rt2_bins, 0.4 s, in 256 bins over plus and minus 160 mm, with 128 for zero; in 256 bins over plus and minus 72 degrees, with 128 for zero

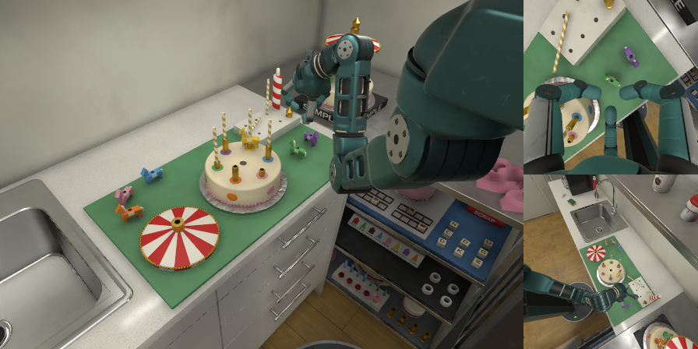R 478 -262 161, 23 -13 -97, -94 -30 -18, 29, tips 0 -24 137, 20 11 136, -19 11 136. Base. Camera -3 408 654, 51 -55 -66, -71 -70 2

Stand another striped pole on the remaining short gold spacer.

0 128 128 121 128 128 128 204 128 128 128 128 128 128 128 128 128 128 128 128
